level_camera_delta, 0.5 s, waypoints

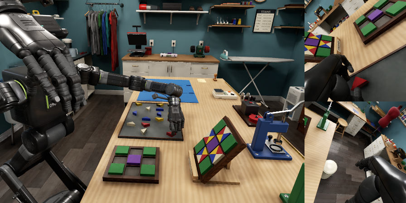R -175 122 336, 0 100 0, 91 0 -42, 96, tips 15 -12 123, 21 106 124, 4 106 125, -13 107 122, -28 104 102. L 109 515 882, 0 100 -5, -3 5 100, 25, tips 16 -20 106, 16 -74 107, 6 -44 74, -10 -40 66, -22 -39 60. Camera 540, 1 36 93, 100 -2 0

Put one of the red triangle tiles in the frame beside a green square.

R500500500500500500500 L500510500500500500495t501496500i500504500m500500497r500500497l501500497
